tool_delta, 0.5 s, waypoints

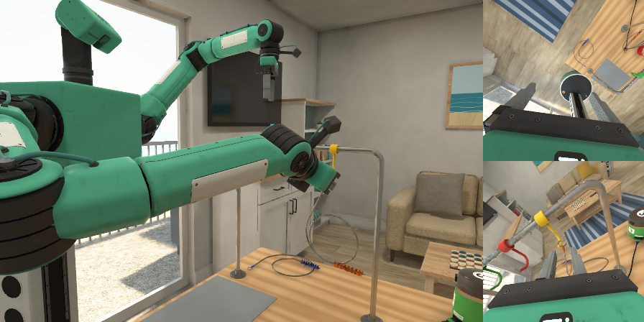R 184 121 682, 54 38 75, 64 38 -66, 28. L 94 -98 1083, 0 100 0, -21 0 -98, 110. Base. Camera 433, 0 12 99, 100 -1 0

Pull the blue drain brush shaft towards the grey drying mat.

R500500455500500500500 L499501499500500500500
